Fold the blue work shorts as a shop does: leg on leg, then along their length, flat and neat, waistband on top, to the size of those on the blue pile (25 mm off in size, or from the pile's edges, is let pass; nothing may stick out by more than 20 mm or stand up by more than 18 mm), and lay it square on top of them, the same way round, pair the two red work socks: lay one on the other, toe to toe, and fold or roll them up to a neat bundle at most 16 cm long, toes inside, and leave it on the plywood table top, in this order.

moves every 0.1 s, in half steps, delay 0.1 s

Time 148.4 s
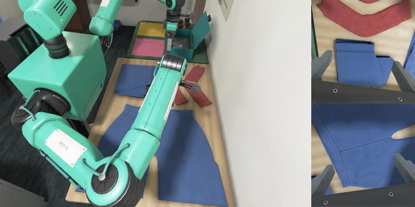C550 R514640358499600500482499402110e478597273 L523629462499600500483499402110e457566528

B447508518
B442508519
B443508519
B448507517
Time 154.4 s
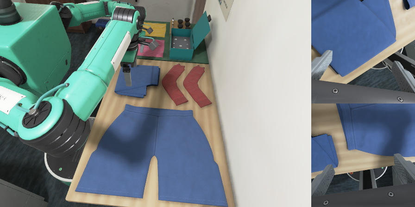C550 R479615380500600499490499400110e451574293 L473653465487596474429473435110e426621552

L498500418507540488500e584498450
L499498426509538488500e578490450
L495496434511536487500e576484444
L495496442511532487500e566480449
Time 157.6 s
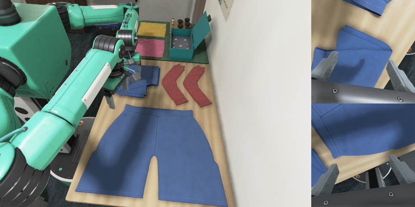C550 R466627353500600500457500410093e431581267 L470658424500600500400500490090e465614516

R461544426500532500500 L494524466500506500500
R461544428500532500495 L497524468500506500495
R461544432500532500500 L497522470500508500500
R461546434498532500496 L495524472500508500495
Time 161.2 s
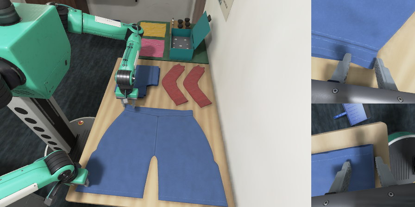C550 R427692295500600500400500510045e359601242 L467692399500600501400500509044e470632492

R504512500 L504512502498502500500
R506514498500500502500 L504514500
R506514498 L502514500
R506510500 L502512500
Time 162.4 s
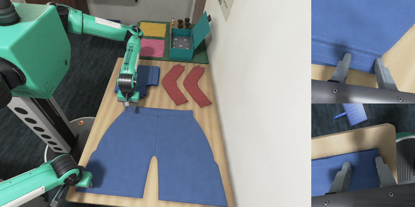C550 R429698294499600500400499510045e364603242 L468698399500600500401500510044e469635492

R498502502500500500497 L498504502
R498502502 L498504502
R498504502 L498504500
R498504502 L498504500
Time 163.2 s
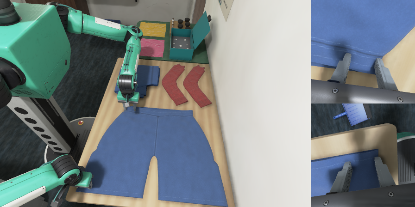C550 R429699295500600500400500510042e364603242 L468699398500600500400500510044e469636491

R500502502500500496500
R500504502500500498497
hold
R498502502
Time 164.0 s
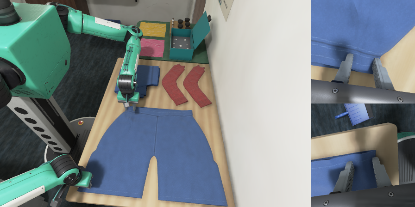C550 R429699295502600500400502510031e364603242 L469699398501600500401501510033e469636491

R504504500500500500495 L504504502500500500494
R504502500 L506504502
R504502500500500500494 L506504502500500500494
L506504502
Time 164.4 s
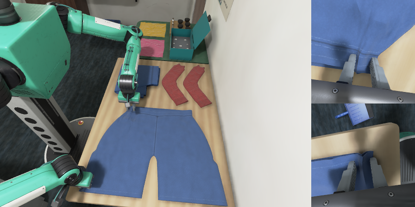C550 R430699295502600500400502510020e365603242 L470699398501600500401501510021e469636491

R504502500498500500496 L504504502500500500495
R506504500 L506504502
R506502500500500500494 L506504502500500498494
R504502500 L506504502
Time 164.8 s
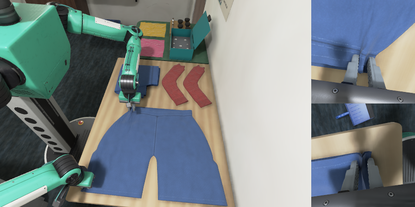C550 R431699294502600500400502510012e366603242 L471699398501600500401501510013e469635491

R504504500500500500494 L504504502500500500494
R506504500498500500494 L506504502500500500494
R506504500 L506504502500500500495
R504502500 L504504502500498500495
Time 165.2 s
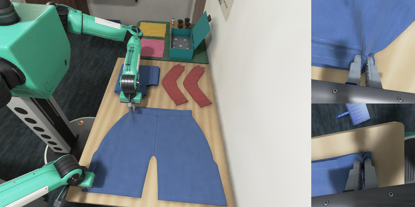C550 R432698294501600500400501510007e367603242 L472699398501600499401501510008e469635491

hold
hold
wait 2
R500500500500500502500 L500502504
R500494500 L500498504502500500500
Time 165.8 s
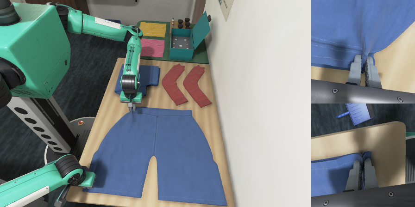C550 R432698294501600500400501510006e367603242 L472699398500600499400500510008e469635491

R500486500 L498494504
R498476502500500500490 L496490504
R500464502 L494488504
R502456500 L492492502
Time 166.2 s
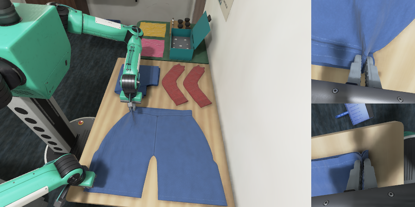C550 R433694294500600500400500509005e365603242 L472698398500600500400500510008e470635491

R502452500 L488496503
R502452500 L486498503
R502454502 L484498505
R502454502 L484498505
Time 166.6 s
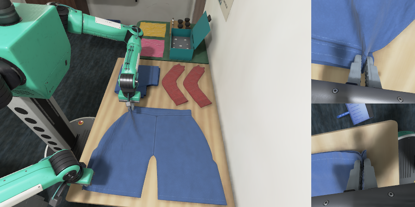C550 R434685294500600500400500509005e362601242 L470697398500600500400500510008e469635491

R500454502 L484492505
R502452500 L484486505
R502452500 L484478503
R502452502 L484476503
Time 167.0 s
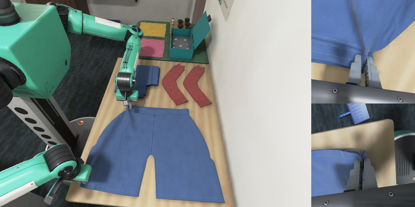C550 R434675294500600500400500509005e359600242 L466695399500600500400500510008e469634492

R502452502 L484472503
R502452500 L484470505
R500452500 L484468505
R500452502 L484466505
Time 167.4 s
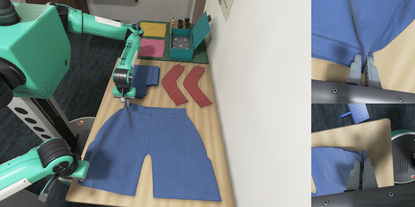C550 R435666294500600500400500509005e358600242 L464689399500600500400500510008e470633492

R502452502 L486464505
R502452502 L486464503
R502452500 L486464503
R502454500 L486462503
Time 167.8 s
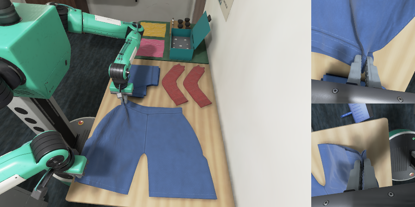C550 R436656294500600500400500509005e358599242 L461682399500600500400500510008e471630492

R502452502 L488460503
R502452502 L488460503
R500452502 L490460504
R500452502 L490458504
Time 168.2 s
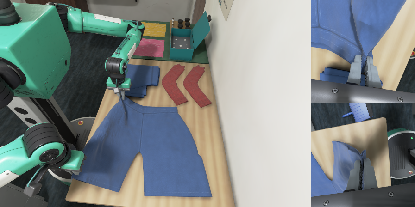C550 R436647294500600500400500509005e359599242 L459674399500600500400500510008e472627491

R502452502 L490458504
R502452502 L490458502
R502454502 L492458502
R502452500 L492458502
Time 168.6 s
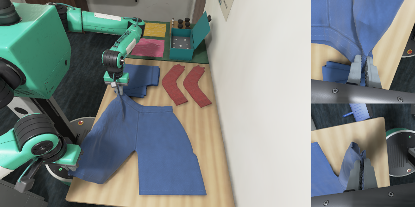C550 R437636294500600500400500509005e362598242 L457664400500600500400500510008e474621490

R502452500 L490458502e508470492
R500454502 L492458502e510452496
R500462502 L494464504e508448498
R500470502 L494470504e506456502
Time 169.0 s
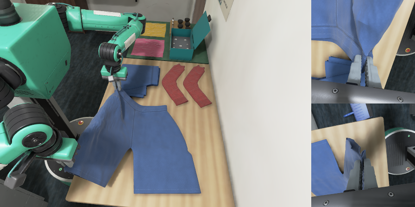C550 R438627294500600500400500509005e365598242 L456656400500600500400500510008e476613490

R500478502 L494478504
R498484502 L496486502
hold
R498496502
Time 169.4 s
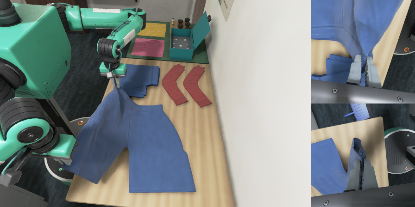C550 R438624294500600500400500509005e366598242 L456653400500600500400500510008e476609490

hold
hold
hold
hold
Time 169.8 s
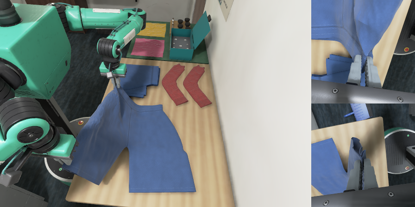C550 R438624294500600500400500509005e366598242 L456653400500600500400500510008e476609490

hold
hold
hold
hold
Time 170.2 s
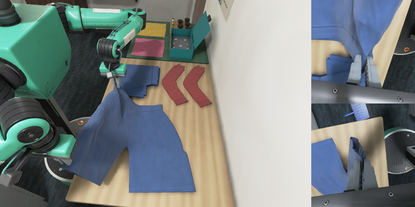C550 R438624294500600500400500509005e366598242 L456653400500600500400500510008e476609490

hold
hold
hold
hold
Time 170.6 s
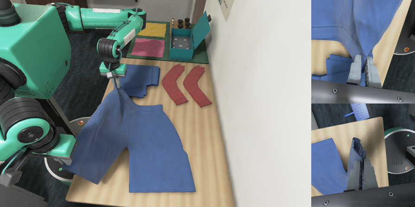C550 R438624294500600500400500509005e366598242 L456653400500600500400500510008e476609490

hold
hold
hold
R502498502 L498500504
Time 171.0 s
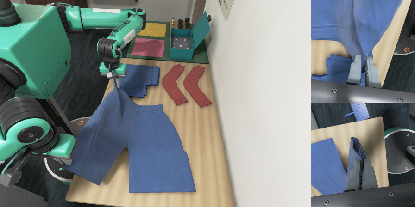C550 R438624294500600500400500509005e366598242 L456653400500600500400500510008e476609490

R506502502 L500504504
R514508501498500500500e516494501 L502508502
R524512503498498500500e522492503 L504512502502498498500
R534516502e528492503 L506518502500496498500
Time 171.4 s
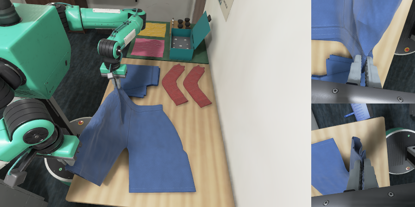C550 R440626293500600500400500509005e368597242 L456654400500600500400500509008e476610490

R540520502500496500500 L508522504500496500500
R544518502500496500500 L510520504500496500500
R548518502500496500500 L512518503500496500500
R548514502500496498500 L514516503500496500500
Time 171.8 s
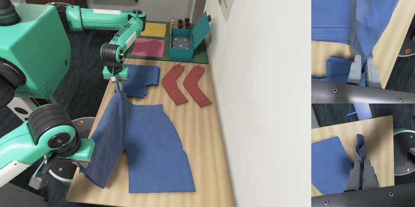C550 R451630293499600500400499506005e376596242 L459660400500600500400500506008e475613491

R548514502498496500500 L518514503500496502500
R548510502498496502500 L520512503500496504500
R550508504500496502500 L522510503500496506500
R550508504500496502500 L524510503500496506500
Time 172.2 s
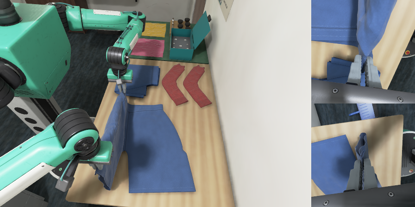C550 R462633293498600500400498503005e386596244 L463663400497600501400497503008e475614492

R548510502500496504500 L528510503498496506500
R548512502500496504500 L532512503498496506500
R548514502498496504500e551494516 L538516502500496508500
R546518502 L540520502500498510500
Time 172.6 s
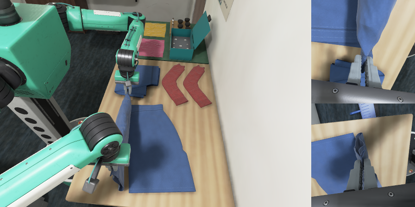C550 R471636293495600500400495501005e394596245 L470665400493600500400493501008e474616493

R544520502500498502500 L540520502500498510500
R542524502500500504500 L540522504500500508500
R542526502500500504500 L538526502498500508500
R540530502498500504500 L538530502498500510500
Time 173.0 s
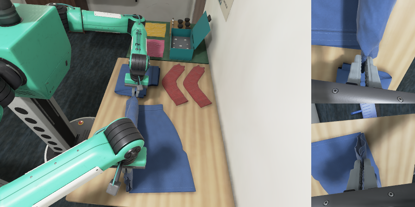C550 R482642293491600500400491500005e405596249 L479671400485599500401485500008e474620492

R538530504 L536532502500500510500
R536532504500500504500 L534532502500500508500
R536534502 L530530503498500508500
R538534502500500504500 L528528503498500508500
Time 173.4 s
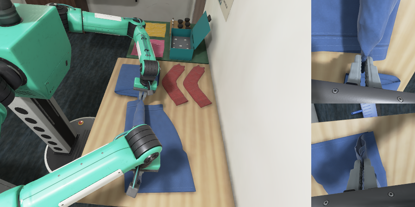C550 R491649293488599500401488500005e413598253 L487678400478597500403478500008e474623490

R538532502 L528526503500500506500
R536532502498498502500 L528526503500500506500
R534534502498500502500 L526528503500500506500
R534534504500500504500 L524526503498500506500e501508482
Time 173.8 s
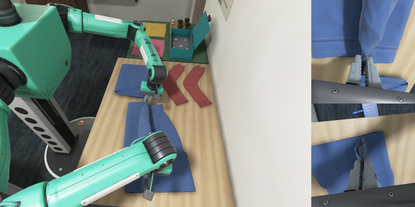C550 R499657293486599499401486500004e421601257 L493684400472596500404472500008e474626487

R536534504 L522524503498500506500
R534536502500500502500 L520520503500500506500
R534536502498500502500 L516520501500500506500
R534534502498500502500 L514514501500500506500
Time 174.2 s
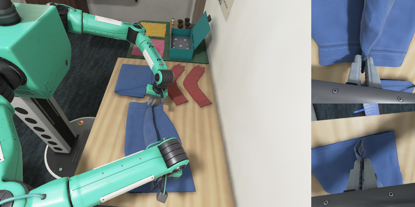C550 R506664293483599500401483500004e426603261 L497689400468595500405468500008e474627484

R534536502498500502500 L510512502
R534536502500500502500 L508508504500500502500
R532536505500500502500 L506508504500500502500
R532536505500498502500 L506506502
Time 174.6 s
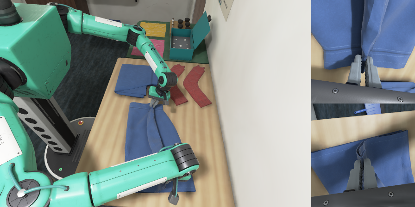C550 R513672293481598500402481500004e433607267 L500692400465594500406465500008e474629482

R532538503 L506504502500500502500
R532538501498500502500 L504504502
R532538503 L502504502498500502500
R532538505
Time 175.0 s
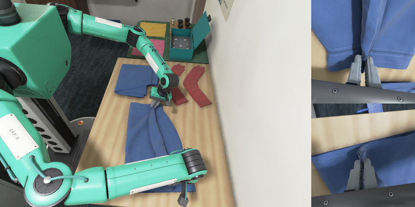C550 R521681293479598499402479500004e440611274 L501693400464593500407464500008e474629480

R530538503500500500500 L500500502500500502500
R530538503 L500500502
R530536503
R524532503
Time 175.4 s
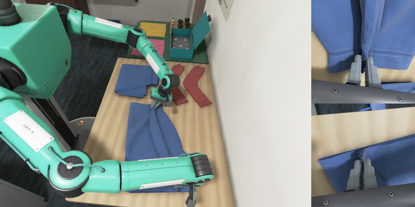C550 R529690294479598500402479500005e449617286 L502694400463593500407463500008e474630479

R518524501
R512514501
R506508502 L498498502
hold
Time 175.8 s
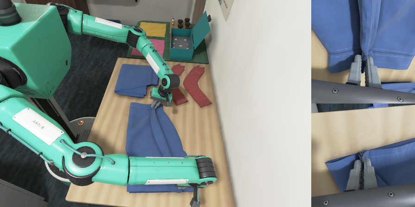C550 R532695294479598500402479500005e452619292 L502694400463593500407463500008e474630479

hold
hold
R500498500 L500498502500498500500
R502498502500498500500
R504498502 L502498502500498496500
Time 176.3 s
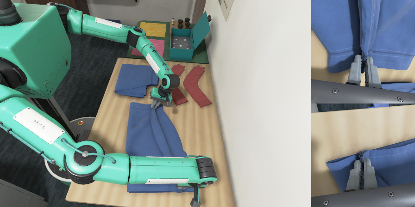C550 R532695293479598500402479500005e452619293 L502694400463593500407463499008e474630479

R506498502500500496517 L504498502500500492517
R508498502500500490500 L508498502499500484500
R510498502499500486532 L512498501499500478524
R514496501499500484500 L516496501501500474500
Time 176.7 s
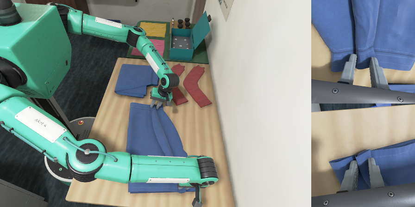C550 R535695293483599500401483499032e452619292 L504694400470596500404470499036e474629482

R520494503501500482521 L520496501501500474517
R526492503501500480500 L526494503501500474500e504482506
R530492503501500480500 L530494503499500474500
R530490503499500482500 L532490503499500478500
